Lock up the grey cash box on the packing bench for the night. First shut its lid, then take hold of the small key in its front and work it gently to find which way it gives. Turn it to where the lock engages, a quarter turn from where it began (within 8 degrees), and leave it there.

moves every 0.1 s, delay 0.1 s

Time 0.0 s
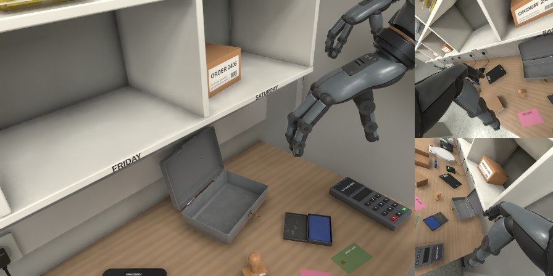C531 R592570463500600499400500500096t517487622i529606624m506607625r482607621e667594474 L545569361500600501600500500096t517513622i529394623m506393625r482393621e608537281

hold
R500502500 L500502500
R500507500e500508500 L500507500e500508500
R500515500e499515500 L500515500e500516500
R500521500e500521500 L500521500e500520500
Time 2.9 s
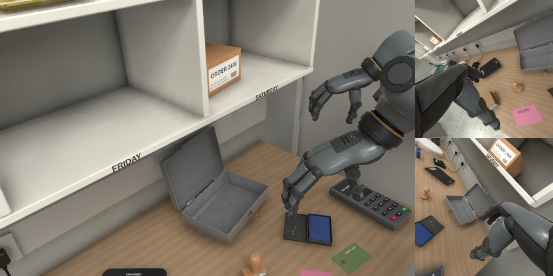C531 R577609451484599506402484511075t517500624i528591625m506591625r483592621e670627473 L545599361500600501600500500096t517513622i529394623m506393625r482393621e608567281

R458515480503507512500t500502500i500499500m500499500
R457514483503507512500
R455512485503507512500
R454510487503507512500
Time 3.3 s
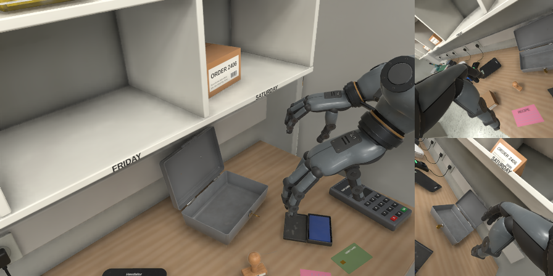C531 R556616442467593515409465521069t517504624i527589625m506589625r484590621e663623473 L545599361500600501600500500096t517513622i529394623m506393625r482393621e608567281

R453509489503507512500
R452508490503506512500
R452507490503506512500
R452507491503507512500
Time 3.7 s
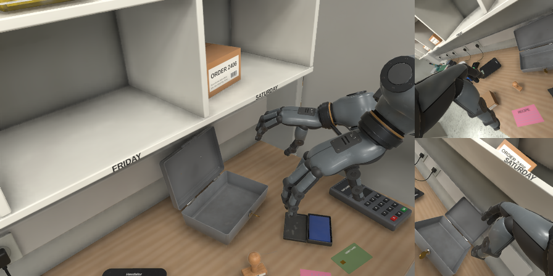C531 R535620438454586524419449528069t517504624i527590625m506590625r484590621e648625468 L545599361500600501600500500096t517513622i529394623m506393625r482393621e608567281

R451506492503507511500e466509473
R451505493503507511500e467505472
R451504494503506511500e468504470
R450504496503506511500e469502467
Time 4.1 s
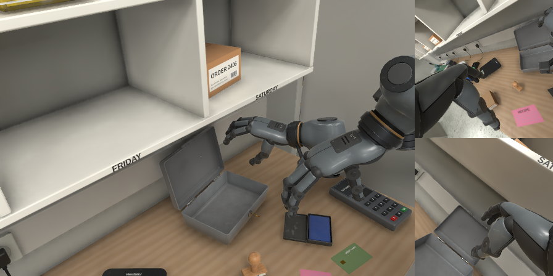C531 R516623436446578532430437533069t517504624i527590625m506590625r484590621e633629456 L545599361500600501600500500096t517513622i529394623m506393625r482393621e608567281

R451503497503506510500e469498465
R454503497503506509500e471494465
R460502498502505508500e474491467
R468501499501504507500
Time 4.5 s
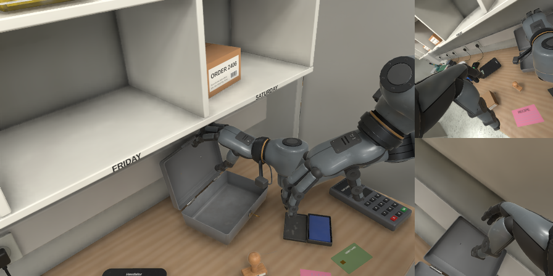C531 R492625435439567542443426536069t517504624i527590625m506590625r484590621e619629442 L544599361500600501600500500096t517513622i529394623m506393625r482393621e608567281

R478500501501502505500
hold
R498499502
hold
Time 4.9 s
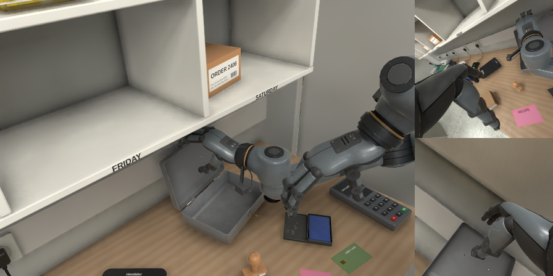C531 R484625435436563545448422536069t517504624i527590625m506590625r484590621e613626433 L544599361500600501600500500096t517513622i529394623m506393625r482393621e608567281

hold
R492504508500501499500
R483509516499501498500
R477513520498500497500
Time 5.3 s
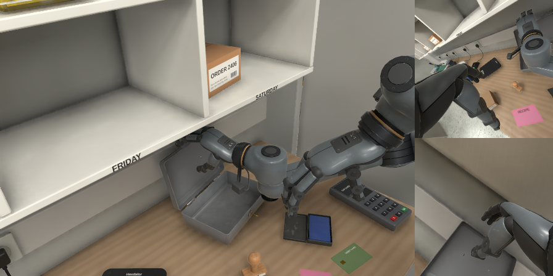C531 R482626438437564545448423537069t517504624i527590625m506590625r484590621e612625432 L545599361500600501600500500096t517513622i529394623m506393625r482393621e608567281

R476516522496500495500
R482516517494500491500
R490515508493500489500
R498515501493500490500
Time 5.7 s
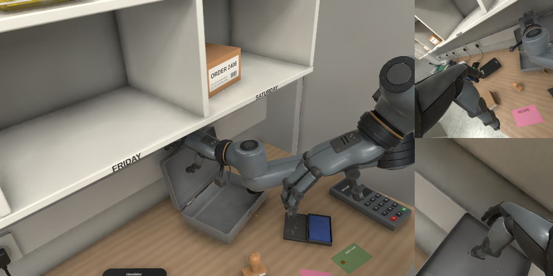C531 R474634446444573540441431542069t517504624i527590625m506590625r484590621e606619422 L544599361500600501600500500096t517513622i529394623m506393625r482393621e608567281

R505514497494500491500
R511507493496501493500
R516498490497501495500
R521494487497500496500
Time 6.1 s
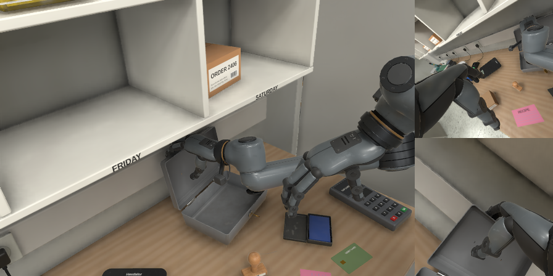C531 R477638443453582533433443548071t517504624i528593624m506590625r483591621e605618419 L544599361500600501600500500096t517513622i529394623m506393625r482393621e608567281

R524493486497500496500i500496500
R526494485i500495500
R527496483499501498500
R528501482i500496501e513515515
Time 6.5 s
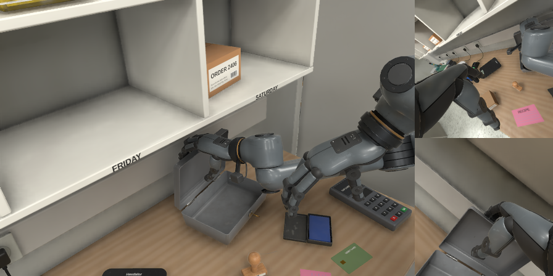C531 R487635436457585530431447549070t517504624i528590624m506590625r484590621e611626428 L544599361500600501600500500096t517513622i529394623m506393625r482393621e608567281

R528508481500500500500
R524518484i500501500
R520526486501500501500
R517530487501500502500
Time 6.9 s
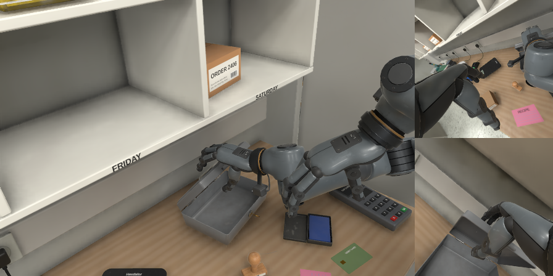C531 R498640429457585531431447549069t517504624i527588625m506590625r484590621e617634434 L545599361500600501600500500096t517513622i529394623m506393625r482393621e608567281

R516529488502500503500
R514525490502500503500
R512520491502500503500
R511513492501500502500t500502500
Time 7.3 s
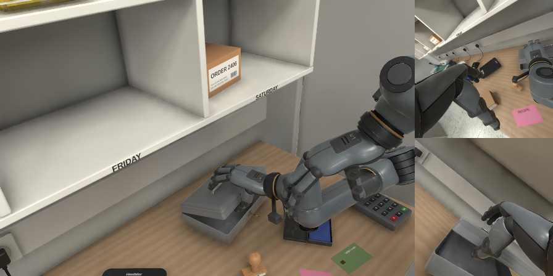C531 R505652424453582534434442548071t517502623i527589625m506590625r484590621e623642435 L544599361500600501600500500096t517513622i529394623m506393625r482393621e608567281

R511508492
R510506493
R509506494t500502500
R507509496
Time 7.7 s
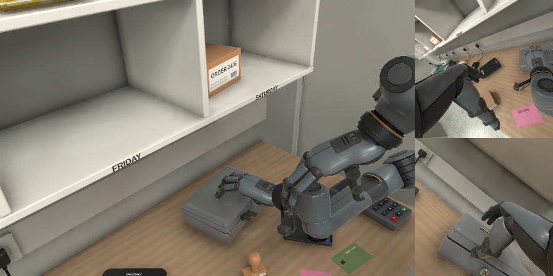C531 R509656421452581534434441547070t517503623i527590625m506590625r484590621e627645435 L545599361500600501600500500096t517513622i529394623m506393625r482393621e608567281

R504512497
R502512498t500499500e503501501
R502513499
R501512500
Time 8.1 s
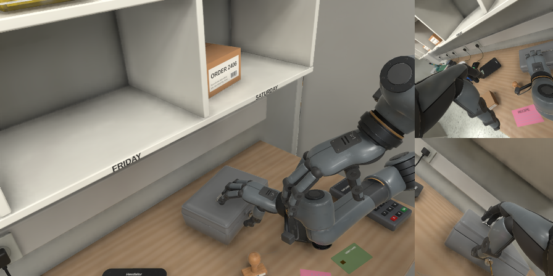C531 R511661419452581535434441547069t517504623i527590625m506590625r484590621e628647435 L544599361500600501600500500096t517513622i529394623m506393625r482393621e608567281

R501509499
R503497498
R507485496
R512475497
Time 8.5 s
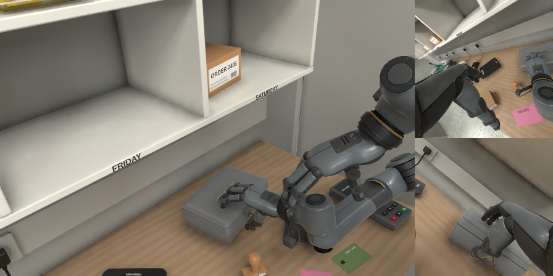C531 R512662419452581534434441547070t517503623i528590624m506590625r484590621e629648435 L544599361500600501600500500096t517513622i529394623m506393625r482393621e608567281

R516471498
R518472499e504498511
R518475501e504497511
R514481501500500500500
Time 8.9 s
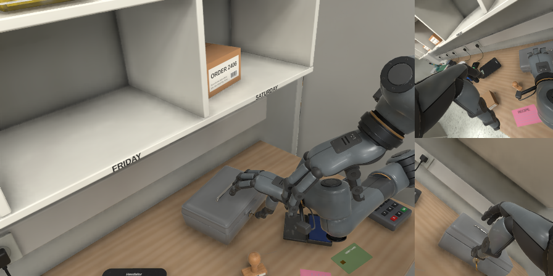C531 R519650418452581534434441547070t517503623i527590625m506590625r484590621e631647438 L545599361500600501600500500096t517513622i529394623m506393625r482393621e608567281

R510486501
R506492500
hold
hold
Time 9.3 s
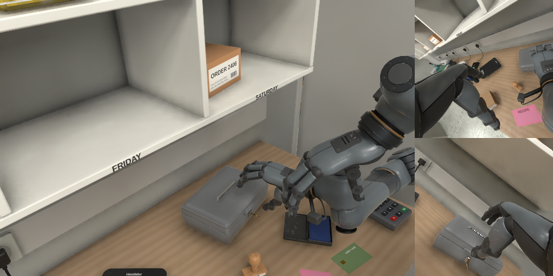C531 R523645418452581534434441547070t517503623i527590625m506590625r484590621e632647440 L545599361500600501600500500096t517513622i529394623m506393625r482393621e608567281

hold
Ri500501500m500499500
Rt500496501i501505501m500487497r501493499
Rt500490500i501509501m500467482r502472491
Rt500487499i501510500m500461464r503454468
Rt500489498i501510498m500470461r503461454
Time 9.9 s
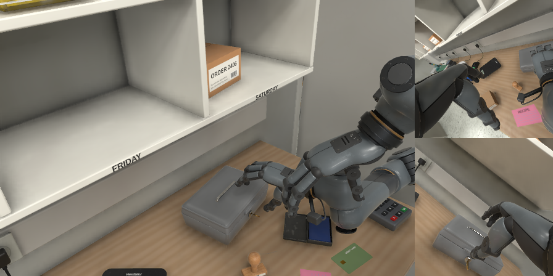C531 R522645418452581534434441547069t517499624i528596625m506573619r485579619e632647440 L545599361500600501600500500096t517513622i529394623m506393625r482393621e608567281

Rt500493498m500487473r501482460
Rt500497499r500496478
Ri500501500m500499494
Rm500500495r500500496
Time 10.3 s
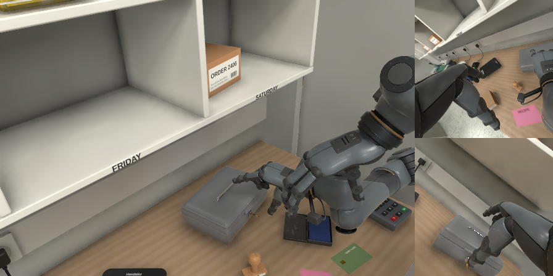C531 R522645418452581534434441547071t517488622i529605624m506544579r487541571e632647440 L545599361500600501600500500096t517513622i529394623m506393625r482393621e608567281

Rm500500497r500500498
hold
R500500500499501501500t500510502i499496501
R500500500498504502500t500516502i499491501
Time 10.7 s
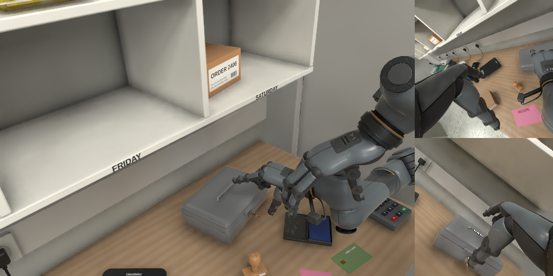C531 R522645418452581534434441547071t517487622i529606624m506544575r487540567e632647440 L545599361500600501600500500096t517513622i529394623m506393625r482393621e608567281

R501501500496508503500t500517501i499489501
R501502499495511505500t500512500i499488500
R502503500494514506500t500511500i499488500
R502505500494515506500i499488500
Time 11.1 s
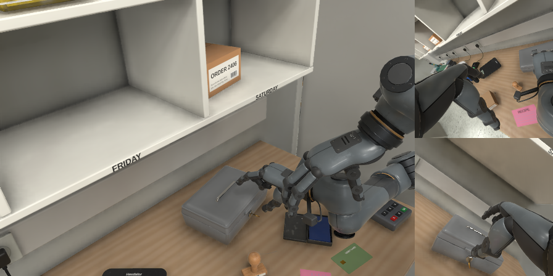C531 R523646418452580535443441557047t517505624i528593625m506544575r487540567e631648436 L545599361500600501600500500096t517513622i529394623m506393625r482393621e608567281

R502505500494516506500t500507500i500499500
R503506500493516507500t501513499i500493500m500500498r500500498
R503506500493515507500t500501500i500497500m500500499r500500499
R504508500493515507500i500495500r500500501e493500484
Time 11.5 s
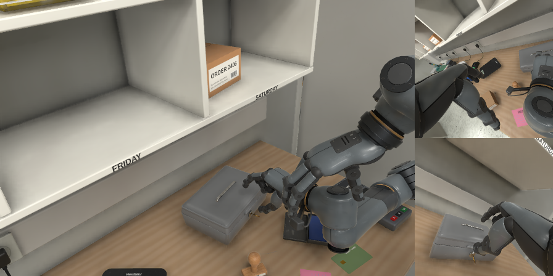C531 R524648418453579539465442574032t517516624i527584625m506544575r487540566e628650428 L545599361500600501600500500096t517513622i529394623m506393625r482393621e608567281

R504508500493516507500m500500501r500500501
R504508500493516506500
R504509500493516506500
R504509500494515507500
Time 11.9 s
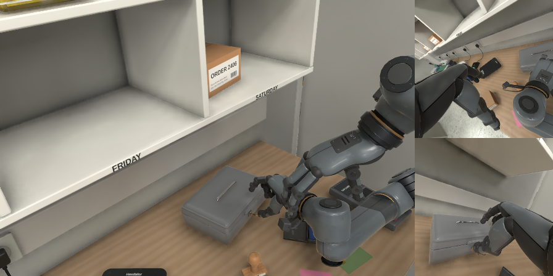C531 R526652418455578542490448585031t517514624i526579625m506544575r487540567e625650420 L545599361500600501600500500096t517513622i529394623m506393625r482393621e608567281

R504509500494515507500
R505510501493516506500
R505511501493516506500
R505511500493515507500
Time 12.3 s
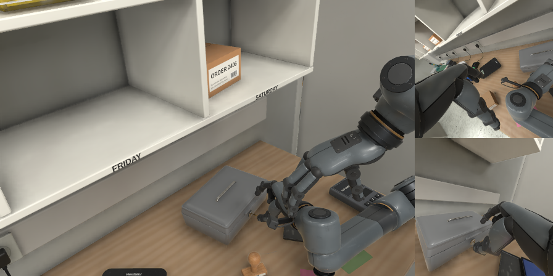C531 R528657418457578546516457589032t517514624i526579625m506544575r487540567e623650412 L545599361500600501600500500096t517513622i529394623m506393625r482393621e608567281

R505511500493515506500
R505510501493514506500
R505509501494512505500
R504507501496510504500e499497486
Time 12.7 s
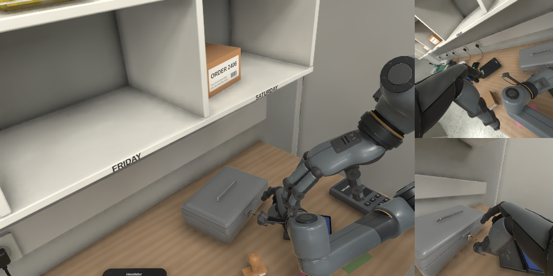C531 R531662418460578548540468586032t517514624i526579625m506544575r487540567e621648404 L545599361500600501600500500096t517513622i529394623m506393625r482393621e608567281

R502505500497507503500e500498486
hold
hold
R501500500500500500500
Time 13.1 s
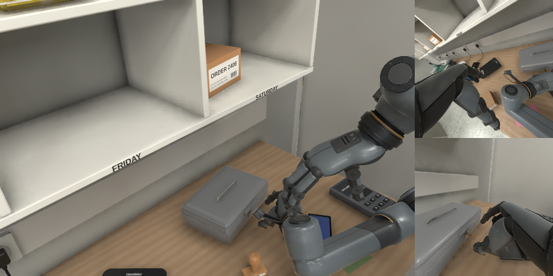C531 R532664418462579548551474582032t517514624i526579625m506544575r487540567e620648400 L545599361500600501600500500096t517513622i529394623m506393625r482393621e608567281

R501500500
R499502501t500504500i500496500
R496509503t500505500i499495500
R493515506t500505500i499495500
R492517509t500504500i499494500
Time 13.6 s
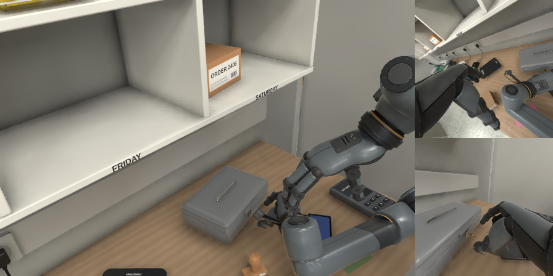C531 R531666419462579548551474582027t517516624i526576625m506544575r487540567e620647400 L545599361500600501600500500096t517513622i529394623m506393625r482393621e608567281

R492514510t500504500i499494500
R493510511t500504500i499494500
R494505510t500504500i499494500
Rt500505500i499494500
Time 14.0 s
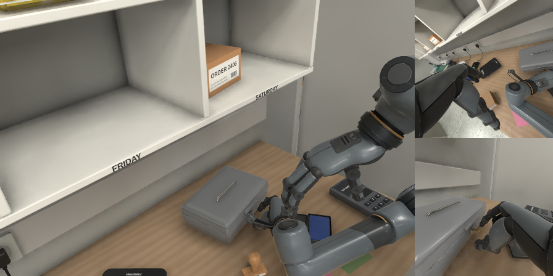C531 R528673423462579548551474582019t517521624i526569625m506544575r487540567e619646400 L544599361500600501600500500096t517513622i529394623m506393625r482393621e608567281

R499500501t500505500i499494500
Rt500505500i499494500
R500500500500501500500t500505500i499494500
Rt500505500i499494500
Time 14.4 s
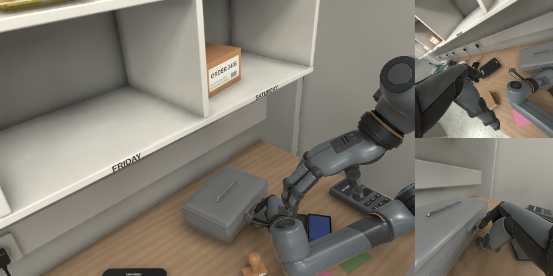C531 R527673424462579548551474582010t517527624i525562625m506544575r487540567e619646400 L545599361500600501600500500096t517513622i529394623m506393625r482393621e608567281

R501500500500500500500t500506500i499493500
Rt500506500i499493500
Rt500506500i500498499
Rt500506500i500499499
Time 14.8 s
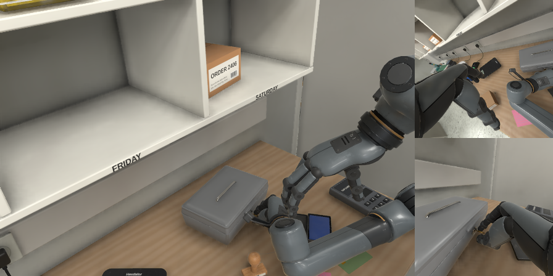C531 R527673424462579549551474582000t517533624i524555626m506544575r487540567e619645400 L545599361500600501600500500096t517513622i529394623m506393625r482393621e608567281

R499501500t500506500i500500499
Rt500504499i499492498
Rt502514494i499481492m500500498r500500498
Rt504524489i498470485m500500497r500500497
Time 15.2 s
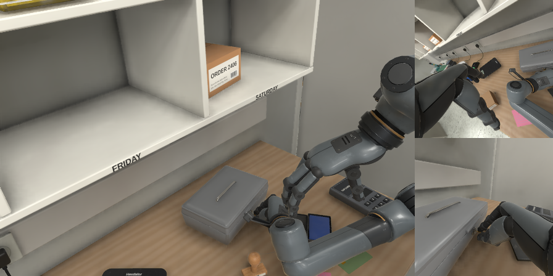C531 R528673424462579549551474582000t516537625i524554626m506544575r487540567e619645400 L545599361500600501600500500096t517513622i529394623m506393625r482393621e608567281

R500501499500500501500t504528486i497466480m500500497r500500497
R500501499500500505500i497467481m500500497r500500497
R500501499499501508500m500500497r500500497
R501501499495502510500m500500497r500500497
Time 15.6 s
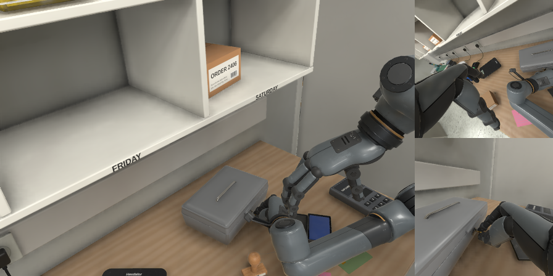C531 R527673425461578549552475581000t516539623i524551625m506544572r487540564e619646400 L545599361500600501600500500096t517513622i529394623m506393625r482393621e608567281

R501501499492502510500m500500497r500500497
R501500499491503510500
R501500500490503509500m500500497r500501497
R501499500491502507500
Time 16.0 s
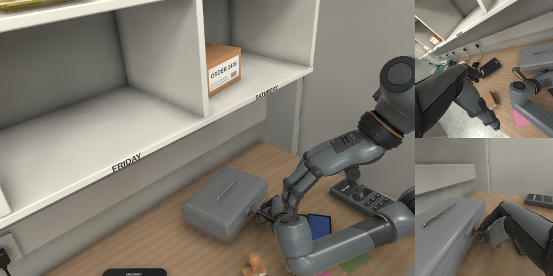C531 R527673425451574545559491580000t516539623i524551625m506544568r487540560e621649401 L544599361500600501600500500096t517513622i529394623m506393625r482393621e608567281

R501499500493502505500t506527488m500500497
Rr500501499
hold
hold
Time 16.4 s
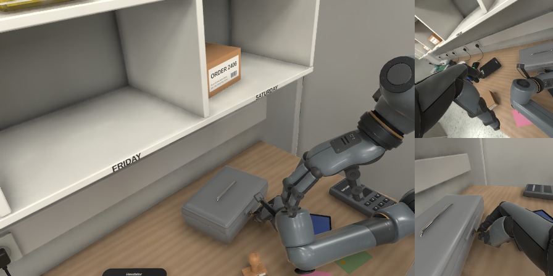C531 R527673424447575540563503578000t516539623i524550625m506544564r487542557e622650401 L544599361500600501600500500096t517513622i529394623m506393625r482393621e608567281

R500499499497500503500
R501499500493501505500
R501499501489502506500
R501498501487502507500
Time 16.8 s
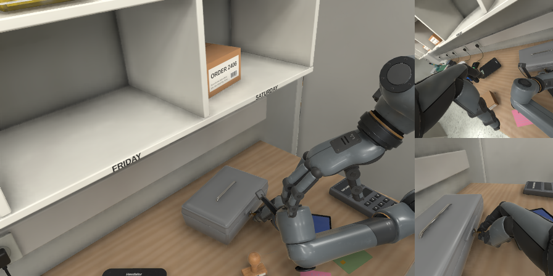C531 R527674424444574537563510577000t516539623i524550625m506544564r487542557e623651401 L544599361500600501600500500096t517513622i529394623m506393625r482393621e608567281

R501498501486502507500
R502498502485502506500
R502498502484503506500
R501498502483503506500
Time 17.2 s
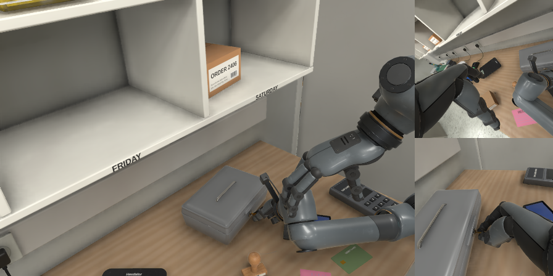C531 R527674424438575523564532570000t515539623i524550625m506544564r487542557e625653401 L544599361500600501600500500096t517513622i529394623m506393625r482393621e608567281

R501497503483502505500
R501497503483502504500
R501498502483501505500
R502498502483500505500e504504502
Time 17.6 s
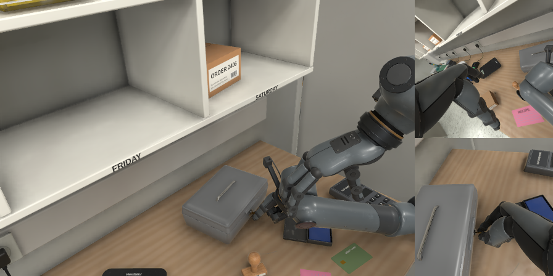C531 R527674424432573507564554555000t515539623i524550625m506544564r487542557e626653399 L544599361500600501600500500096t517513622i529394623m506393625r482393621e608567281

R502498503484500505500
R502498503484499505500
R502499502483499505500t508527487m500501499r500501499e503503504
R501499502483500504500e502503509
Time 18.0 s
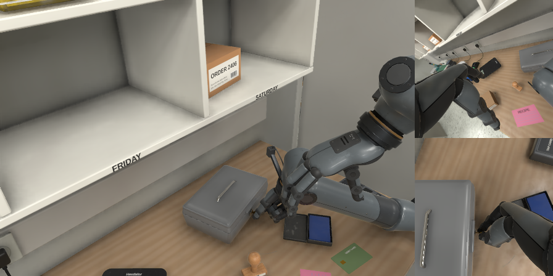C531 R527673425426567490559571539000t514540623i524550625m506544564r487542557e628655399 L544599361500600501600500500096t517513622i529394623m506393625r482393621e608567281

R501499502483500502500
R501499503483501501500
R501499502483503501500
R501499502483503500500
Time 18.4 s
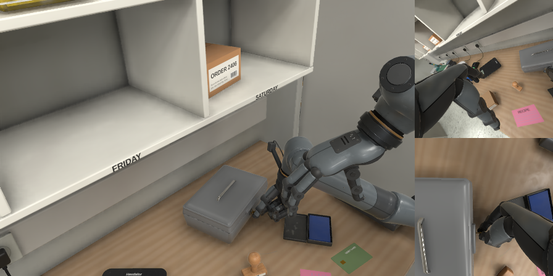C531 R527673425423558475555581518000t514540623i524549625m506545563r486543556e628655401 L544599361500600501600500500096t517513622i529394623m506393625r482393621e608567281

R501500502485503498500
R501500502487504497500t509526488
R501500501490503497500
R501499501493502498500
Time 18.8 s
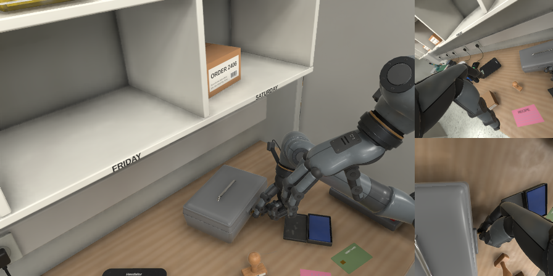C531 R527673425421552467556583495000t514541622i524549624m506545563r486543556e625653401 L544599361500600501600500500096t517513622i529394623m506393625r482393621e608567281

R501499501496501499500
hold
hold
R502499500t506514495i499484493
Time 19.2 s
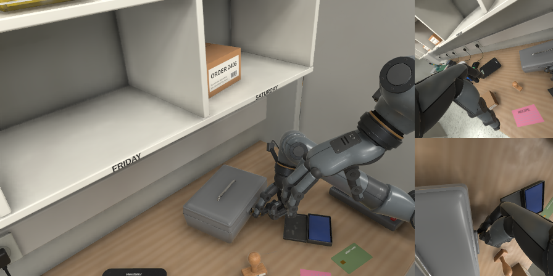C531 R527673425421551465557581488000t514540622i524549624m506545563r486543556e624652401 L544599361500600501600500500096t517513622i529394623m506393625r482393621e608567281

R503499500t500501500i500499500
R504498500t500499500i500501500
R504497500t500499499i500502500
R505498499t501499499i500501500
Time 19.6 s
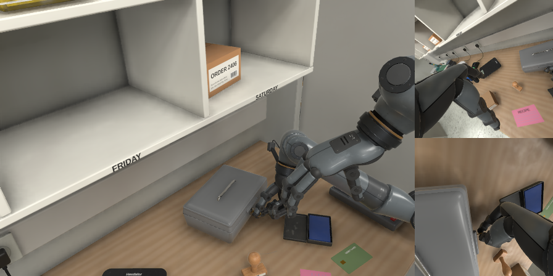C531 R528672425421551465557581488000t513538623i524551625m506545563r486543556e624652401 L544599361500600501600500500096t517513622i529394623m506393625r482393621e608567281

R507498498t501498500i500502500e505504501
R511495497t502491500i501513500m500499504r500498504e508508504
R515489497t502490501i501516500m500498507r500497506e509509505
R512478498t502493501i501510500m500498507r500498507e503502502
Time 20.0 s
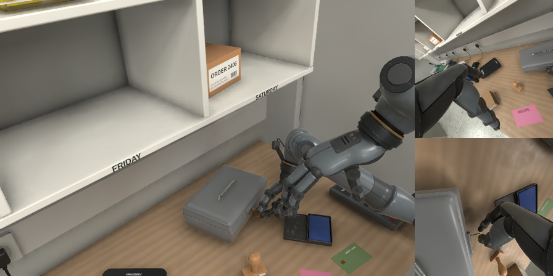C531 R532671424421551465557581488002t515533623i524558625m506544565r487542558e627654401 L545599361500600501600500500096t517513622i529394623m506393625r482393621e608567281

R506468499t501499501i500502500m500500506r500499506e495496506
R500467499t501502500i500497500m500501505r500500504e497498530
R497475500i500498500r500500503e499499535
R498488501e499498518
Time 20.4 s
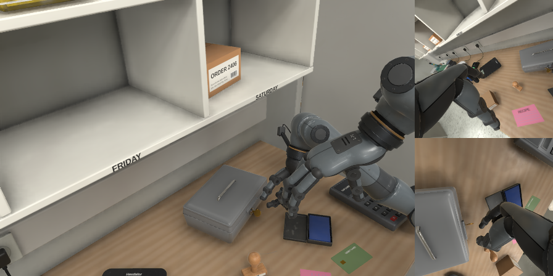C531 R533658424421551465557581489007t516530623i525563625m506544573r487540565e627654407 L544599360500600501600500500096t517513622i529394623m506393625r482393621e608567281

R499496500m500500501
R500499499
hold
hold
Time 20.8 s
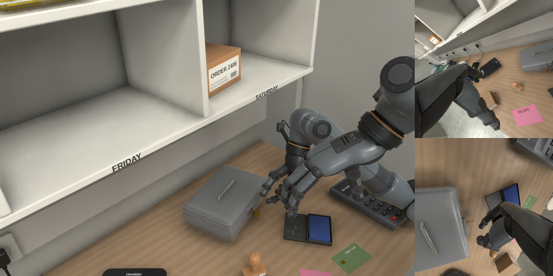C531 R533655424421551465558581489007t517530623i525563625m506544575r487540566e626653412 L544599361500600501600500500096t517513622i529394623m506393625r482393621e608567281

hold
Rt500494500i500506500
Rt500488500i501511500
Rt500485500i501514500
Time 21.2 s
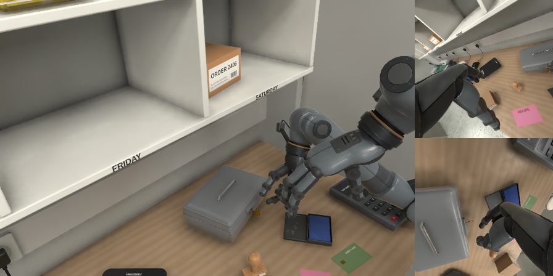C531 R533656424421551465557581489011t517527623i525566625m506544575r487540566e626653412 L545599361500600501600500500096t517513622i529394623m506393625r482393621e608567281

hold
hold
hold
hold
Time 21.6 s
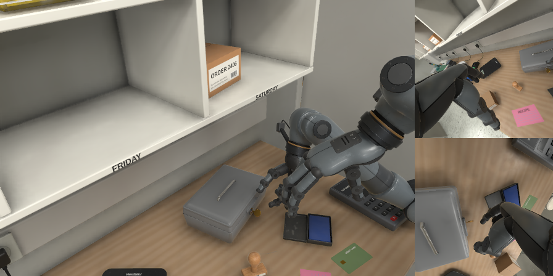C531 R533656424421551465557581489030t517515623i526578625m506544575r487540566e626653412 L545599361500600501600500500096t517513622i529394623m506393625r482393621e608567281

hold
hold
hold
hold
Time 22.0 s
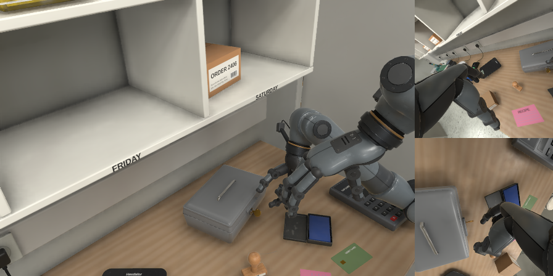C531 R533656424421551465557581489030t516514623i526578625m506544575r487540566e626653412 L545599361500600501600500500096t517513622i529394623m506393625r482393621e608567281

hold
hold
